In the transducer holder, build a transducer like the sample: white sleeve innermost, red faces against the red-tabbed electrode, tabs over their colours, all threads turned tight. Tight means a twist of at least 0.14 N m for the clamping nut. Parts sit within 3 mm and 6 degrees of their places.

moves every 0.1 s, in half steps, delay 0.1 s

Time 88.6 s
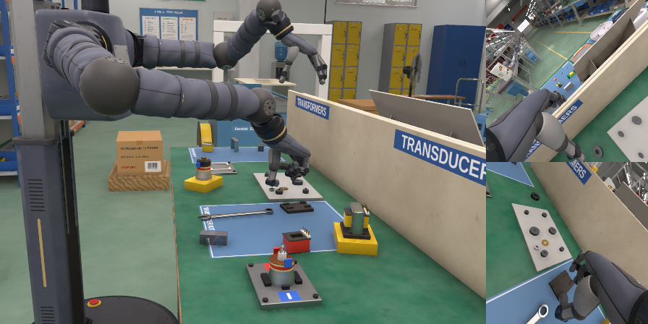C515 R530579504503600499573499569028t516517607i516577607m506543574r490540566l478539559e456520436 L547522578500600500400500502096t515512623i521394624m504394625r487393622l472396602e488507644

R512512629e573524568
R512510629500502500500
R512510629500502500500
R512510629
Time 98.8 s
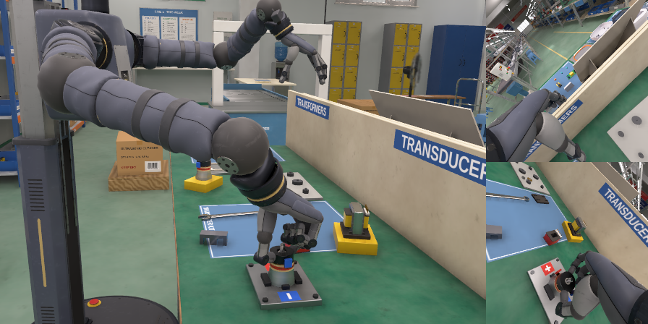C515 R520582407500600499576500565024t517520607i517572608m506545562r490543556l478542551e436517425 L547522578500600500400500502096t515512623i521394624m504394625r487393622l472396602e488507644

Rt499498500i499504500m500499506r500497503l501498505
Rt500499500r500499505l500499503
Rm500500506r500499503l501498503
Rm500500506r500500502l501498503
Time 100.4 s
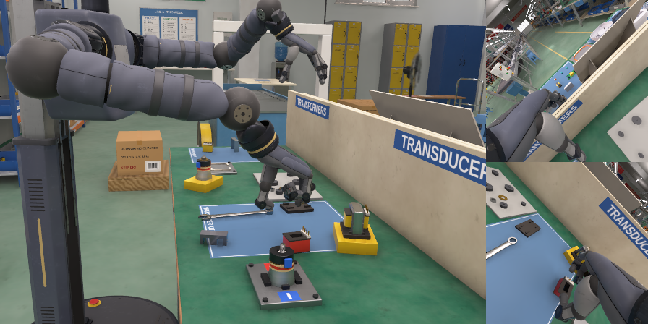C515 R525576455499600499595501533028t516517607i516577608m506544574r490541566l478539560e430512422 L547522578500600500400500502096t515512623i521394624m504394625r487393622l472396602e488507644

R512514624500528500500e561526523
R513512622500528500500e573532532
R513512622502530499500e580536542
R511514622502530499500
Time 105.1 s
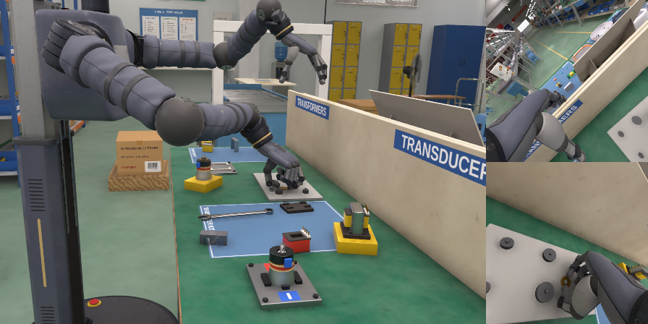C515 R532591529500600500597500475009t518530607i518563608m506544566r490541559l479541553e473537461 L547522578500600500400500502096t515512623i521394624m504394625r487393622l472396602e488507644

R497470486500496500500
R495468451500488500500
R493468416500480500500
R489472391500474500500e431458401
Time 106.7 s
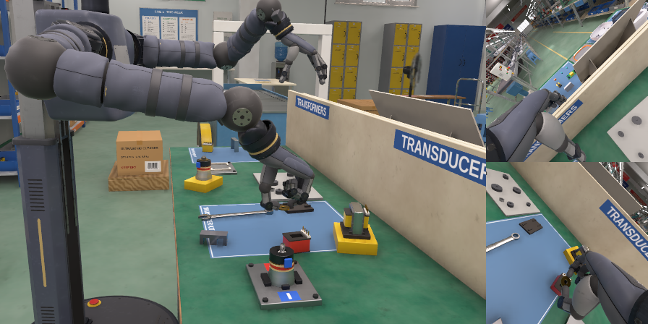C515 R523574437500600500586500550009t518530607i518563608m506545565r490541558l479541552e426511421 L547522578500600500400500502096t515512623i521394624m504394625r487393622l472396602e488507644

R489486382500468500500
R490492388500470500500e539508511
R491498399498474501500e551508516
R494506431498482501500
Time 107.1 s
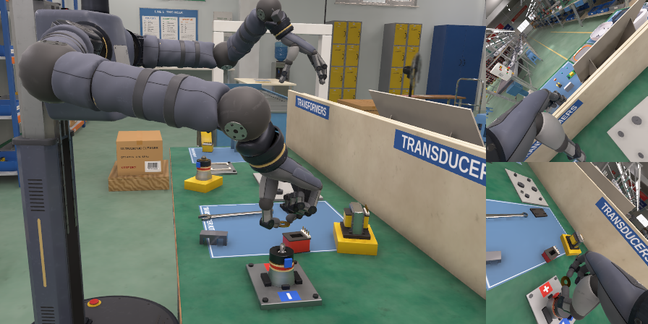C515 R521572413500600501573499568009t518530607i518563608m506545565r490541558l479541552e434513423 L547522578500600500400500502096t515512623i521394624m504394625r487393622l472396602e488507644

R497516463498490501500
R499512485
hold
hold
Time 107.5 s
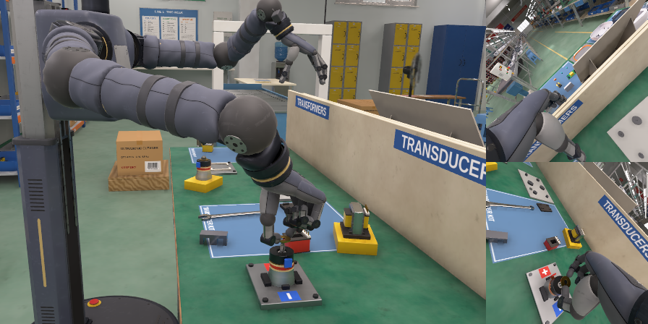C515 R520574408500600500570500571009t518530607i518563608m506545565r490541558l479541552e438515425 L547522578500600500400500502096t515512623i521394624m504394625r487393622l472396602e488507644

hold
hold
R499502498
R499504498
R499506498
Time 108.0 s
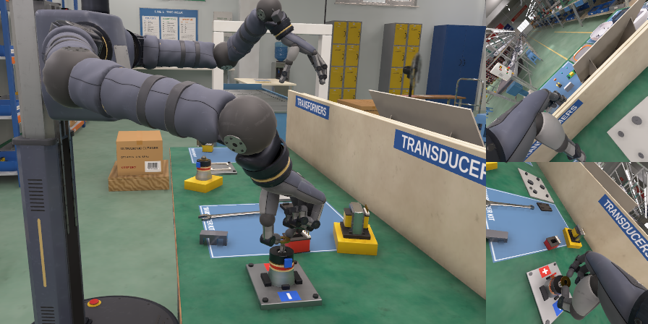C515 R520575407500600500570500571009t518530607i518563608m506545565r490541558l479541552e438515425 L547522578500600500400500502096t515512623i521394624m504394625r487393622l472396602e488507644

R500508500
R500510500
R500510500
R500510500
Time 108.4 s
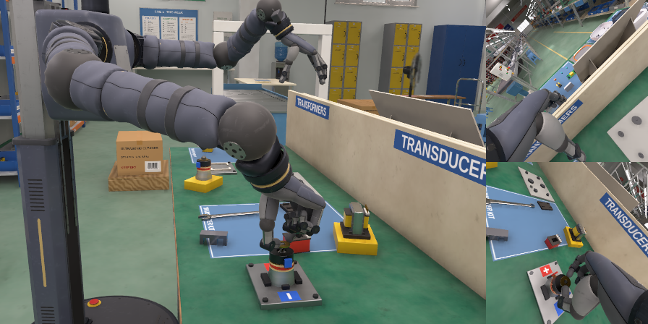C515 R520577407500600500570500571009t518530607i518563608m506545565r490541558l479541552e439516425 L547522578500600500400500502096t515512623i521394624m504394625r487393622l472396602e488507644

R500508500
R500508500
R500510500
R500508500
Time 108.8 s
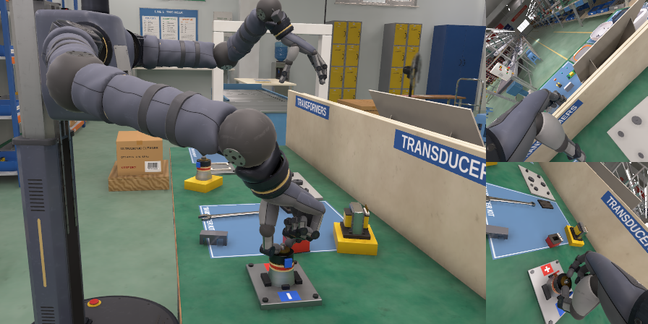C515 R521579407500600500570500571009t518530607i518563608m506545565r490541558l479541552e439517426 L547522578500600500400500502096t515512623i521394624m504394625r487393622l472396602e488507644

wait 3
R500500500
hold
Rt501504498m500500499r499501500
R500502500
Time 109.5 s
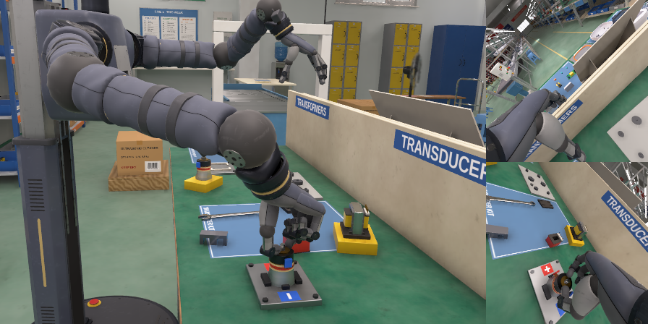C515 R521579407500600500570500571010t518529607i518563608m506545565r490541558l479541552e439517426 L547522578500600500400500502096t515512623i521394624m504394625r487393622l472396602e488507644

R500500500
hold
hold
hold
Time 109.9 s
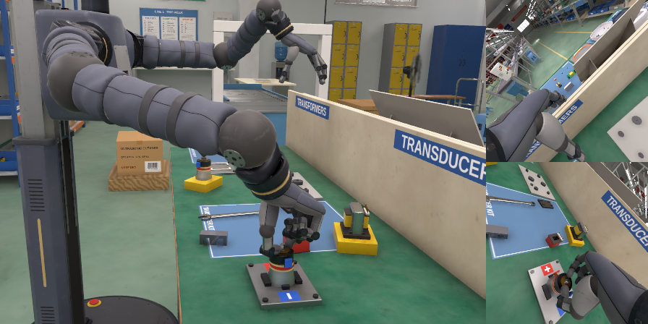C515 R521579407500600500570500571010t518529607i518563608m506545564r490542558l479541552e440517426 L547522578500600500400500502096t515512623i521394624m504394625r487393622l472396602e488507644

Rt500503499i500497499
R500502500t500501500i500499500
R500504500t500499500i500501500
Rt500497500i500503500
Rt500496501i500504500
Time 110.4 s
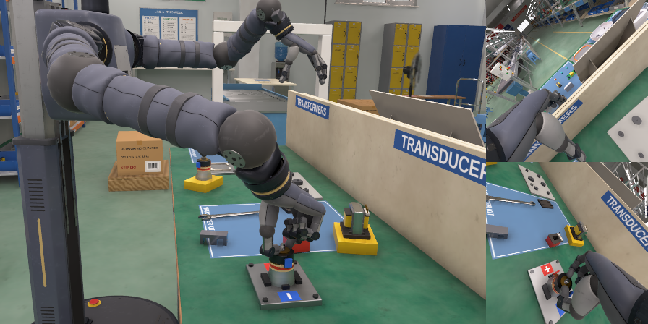C515 R521579407500600500570500571010t518529607i518563608m506545564r490542558l479541552e440517426 L547522578500600500400500502096t515512623i521394624m504394625r487393622l472396602e488507644

Rt500496501i500505500
Rt499496500i499504501
Ri499503501
hold
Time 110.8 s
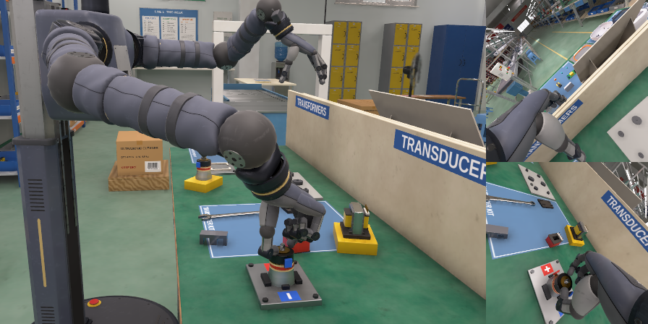C515 R521579407500600500570500571016t518525607i518568607m506545564r490542558l479541552e440517426 L547522578500600500400500502096t515512623i521394624m504394625r487393622l472396602e488507644

Rt500499500
R500498500i500502501
R500486500t501500500
R500474509t501501500
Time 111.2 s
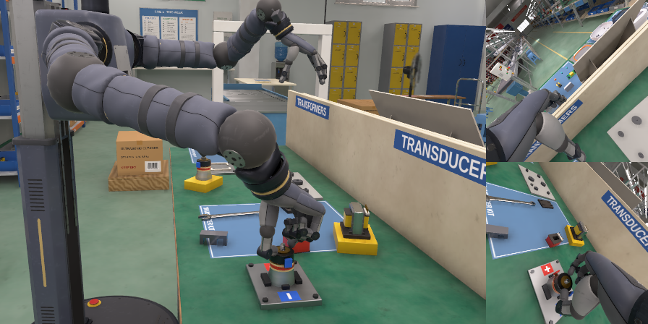C515 R521578407500600500570500571018t518524606i517569608m506545564r490542558l479541552e439516426 L547522578500600500400500502096t515512623i521394624m504394625r487393622l472396602e488507644

R501470542t500501500m500499504r500500502l500499502
R502476578500502500500t499501500i500499500m500499507r500500504l500500503
R501490603500504500500m500499507r500499504l500499503
R503504615502504499500m500500505r500500503
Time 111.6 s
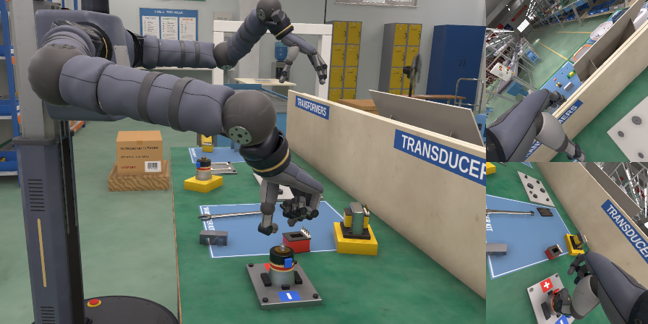C515 R521573422500600499571501570017t517525606i517569608m506543571r490542561l478540555e431513422 L547522578500600500400500502096t515512623i521394624m504394625r487393622l472396602e488507644

R504512617502504499500m500500503r500500502l500500502
R502514618500504500500m500500502r500500502l500500502
R503512620500504500500r500500502e507496501
R505512619502504499500l501500501
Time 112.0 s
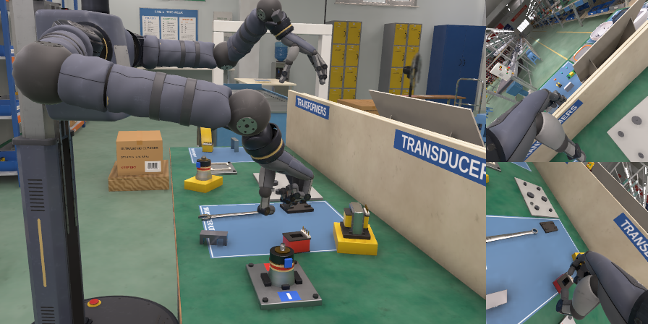C515 R522576449500600499573501568016t517525606i517569608m506543574r490542564l478540558e429513422 L547522578500600500400500502096t515512623i521394624m504394625r487393622l472396602e488507644

R504512617502504499500r500499501l501500501
R502516618500504500500r500499501
R504514617500504500500
R504512617502504499500r500499501l500499501
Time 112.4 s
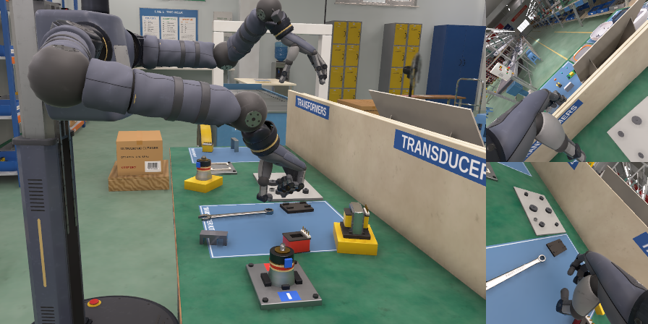C515 R523579475500600499575500566016t517525606i517569608m506543574r490541565l479540558e436515424 L547522578500600500400500502096t515512623i521394624m504394625r487393622l472396602e488507644

R504512617502504499500
R504514617500506500500e560516530
R504514617
R506510616500504500500
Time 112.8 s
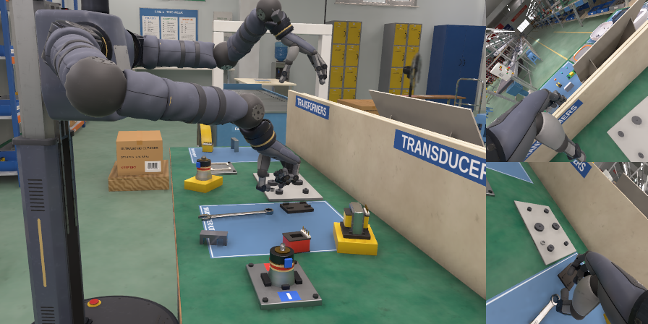C515 R524582501500600499577500563016t517525606i517569608m506543574r490540566l478539559e449520431 L547522578500600500400500502096t515512623i521394624m504394625r487393622l472396602e488507644

R502512609500504500500
R502510596502504499500
R502506569
R500504540500502500500
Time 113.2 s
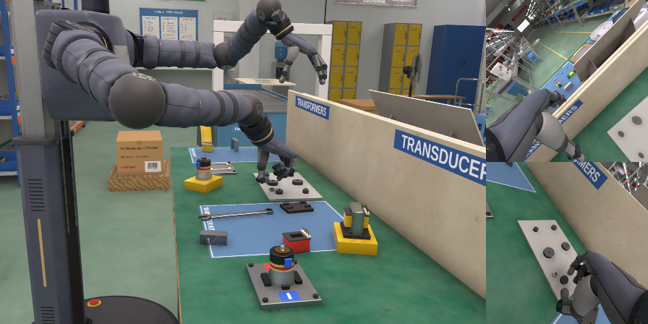C515 R524584522500600500579500561016t517525606i517569608m506543574r490540566l478539559e460526441 L547522578500600500400500502096t515512623i521394624m504394625r487393622l472396602e488507644

R500504518
hold
hold
hold
hold
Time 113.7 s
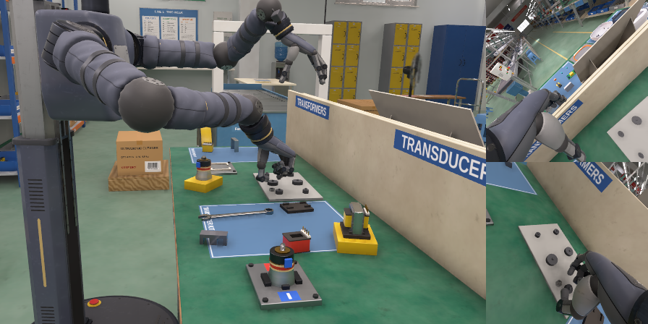C515 R524585524500600500579500561016t517525606i517569608m506543574r490540566l478539559e462527442 L547522578500600500400500502096t515512623i521394624m504394625r487393622l472396602e488507644

R498506501500502500500t500504500i500496500
R499514503t500503499i500497499m500500499
R499524503500502500500t500503500i500497500m500500501
R499530503t500500499i500498499m500501500
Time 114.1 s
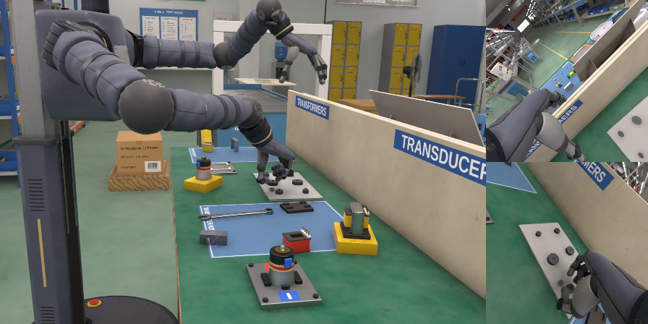C515 R524588524500600500580500560011t517528606i517566608m506543574r490540566l478539559e462529443 L547522578500600500400500502096t515512623i521394624m504394625r487393622l472396602e488507644

R498526501500502500500t500502499i501496498m500500497r500501498l501501498
R500518500t500499500i500499500m499500500r500501500l501500500
Rt500501500i500498500m500500499r500500499l500500499
R500502500t500500501i499502501m500500502r500500501l500500501
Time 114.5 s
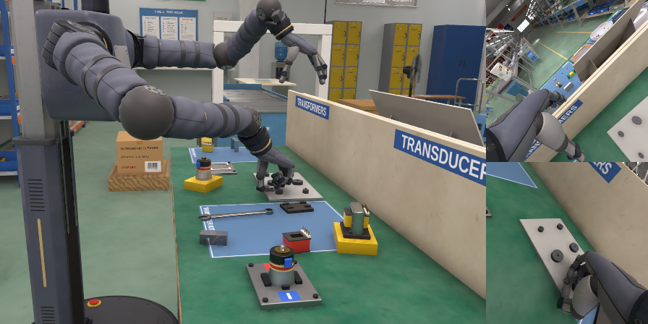C515 R524592525500600500580500559010t517529606i518563607m506543573r490541565l479539559e461531443 L547522578500600500400500502096t515512623i521394624m504394625r487393622l472396602e488507644

R500500500l500500501
Rr500500501
hold
R500502500
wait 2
Rt500504500i500496501
Rt500505500
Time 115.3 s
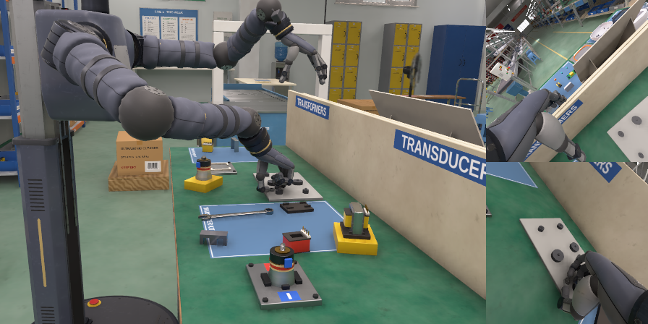C515 R524592525500600500581500559009t517530606i518564608m506543574r490540566l478539559e461531443 L547522578500600500400500502096t515512623i521394624m504394625r487393622l472396602e488507644

Ri500495500
Ri501495500
Rt500501500i501495500
Rt500502500i500495500
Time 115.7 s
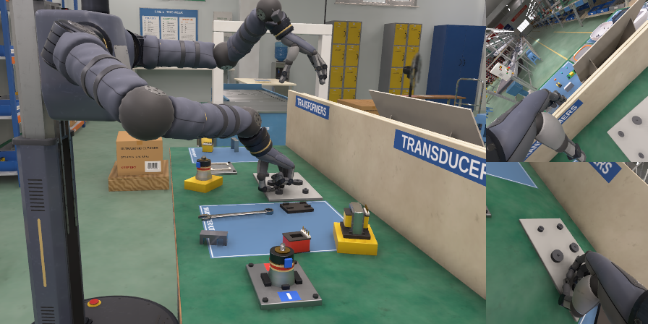C515 R524592525500600500581500559003t517534607i518559608m506543574r490540566l478539559e461531444 L547522578500600500400500502096t515512623i521394624m504394625r487393622l472396602e488507644

Rt500499499i500499499
Rt501502498i501497498m500500498r500500498l500500498
R499504498t501505497i501495497m500500497r500500497l501500497
Rm500500497r500500497
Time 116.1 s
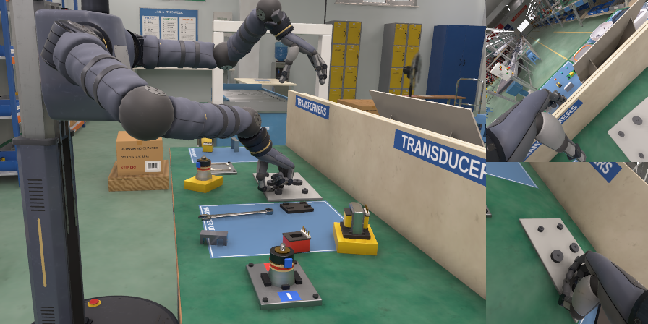C515 R524592525500600500580500559002t518534606i519558607m506543572r490540564l479539558e461531443 L547522578500600500400500502096t515512623i521394624m504394625r487393622l472396602e488507644

Rt501505498i501494498m500500497r500500497l501501497
Rm500500497r500500497
Rm500500497r500500497l500500498
Rm500500497r500500497l500500498
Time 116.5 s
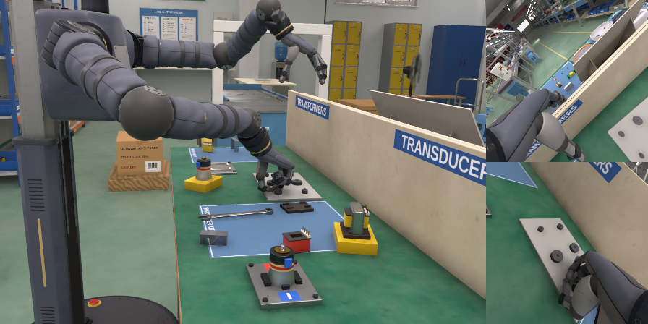C515 R524592525500600500581500559002t518534606i519558608m506544568r490540560l479540555e461531443 L547522578500600500400500502096t515512623i521394624m504394625r487393622l472396602e488507644

hold
Rt500506498m500500497r500501497l500501498
R500496500e504490498
R499488498
R500476496m500501498r500501499l500501499
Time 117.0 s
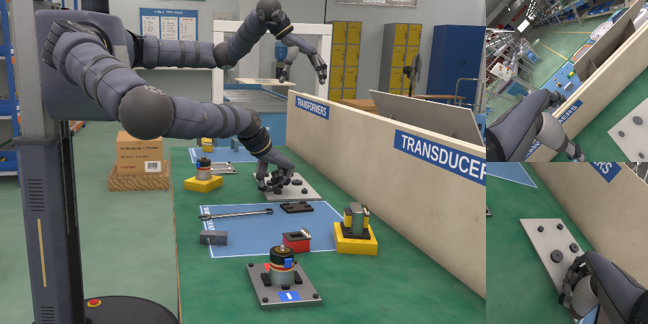C515 R524592524500600500581500559001t518534606i519558608m506544565r490541557l478541552e462529443 L547522578500600500400500502096t515512623i521394624m504394625r487393622l472396602e488507644

R498468487
R498466456502498499500
R499468420503496501500r499501499
R498474395503496501500
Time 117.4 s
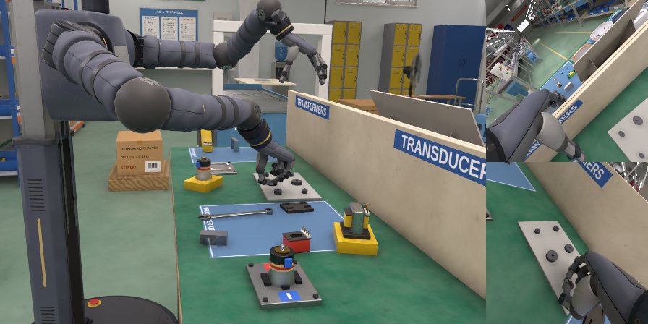C515 R524585517500600500580500560002t518534606i519558608m506545563r490542556l478542551e456524437 L547522578500600500400500502096t515512623i521394624m504394625r487393622l472396602e488507644

R495480386503496501500
R496484383501496502500
R496486383500496500500
R496486383502494499500
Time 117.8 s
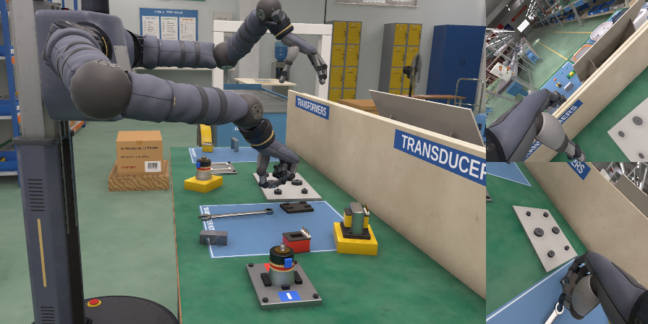C515 R523581492499600502578499562002t518534606i519558608m506545563r490542556l478542551e441518427 L547522578500600500400500502096t515512623i521394624m504394625r487393622l472396602e488507644

R496486383501494502500
R496486383501496502500
R496486383501496502500e464482487
R496486383501494502500e478484491
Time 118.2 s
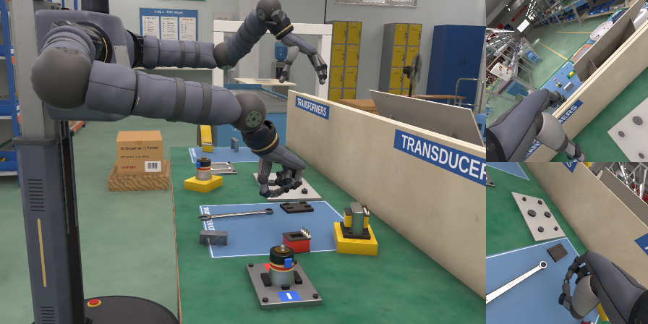C515 R522578466499600503576499565002t518534606i519558608m506545563r490542556l478542551e431514423 L547522578500600500400500502096t515512623i521394624m504394625r487393622l472396602e488507644

R496486383502494499500
R496486383502494499500
R496486383
R497486385501496502500
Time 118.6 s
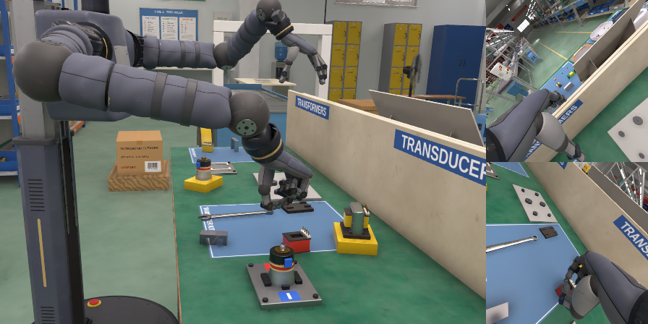C515 R521574439499600505573498568002t518534606i519558608m506545563r490542556l478542551e429513422 L547522578500600500400500502096t515512623i521394624m504394625r487393622l472396602e488507644

R497488385501494502500
R497492389
R497498403500496500500
R498506434
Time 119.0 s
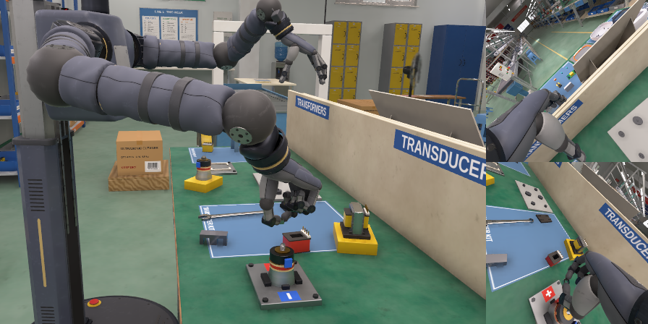C515 R521572415498600506571497570002t518534606i519558608m506545563r490542556l478542551e437515425 L547522578500600500400500502096t515512623i521394624m504394625r487393622l472396602e488507644

R498514465
R500512487
R501504497
hold
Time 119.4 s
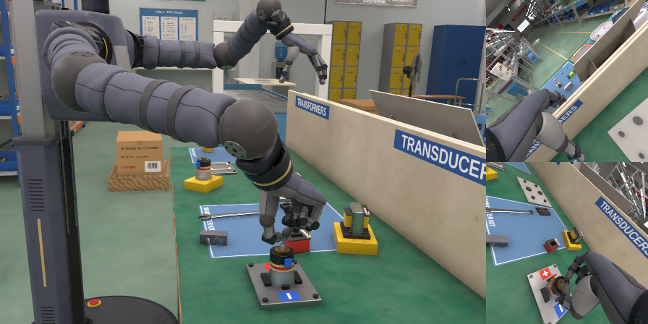C515 R520574408498600506570497571002t518534606i519558608m506545563r490542556l478542551e441517426 L547522578500600500400500502096t515512623i521394624m504394625r487393622l472396602e488507644

hold
hold
R502502499505500497500
R504504498516500492500
R502506499518500491500
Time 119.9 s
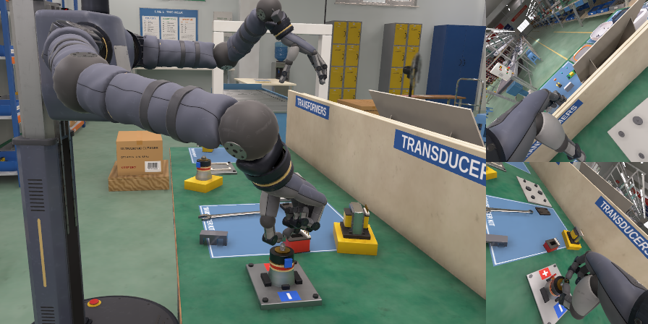C515 R521574408500600509570493571002t518534606i519558608m506545563r490542556l478542551e443518428 L547522578500600500400500502096t515512623i521394624m504394625r487393622l472396602e488507644

R502508499
R500508500
R498508501501500502500
R500508500
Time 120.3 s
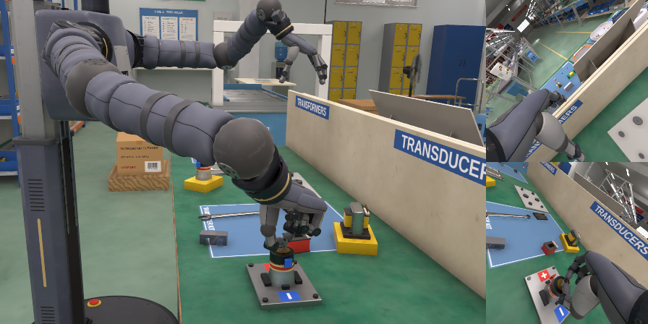C515 R521576408503599515570487570002t518534606i519558608m506545563r490542556l478542551e446520429 L547522578500600500400500502096t515512623i521394624m504394625r487393622l472396602e488507644

R500508500
R500506500
R500506500
hold
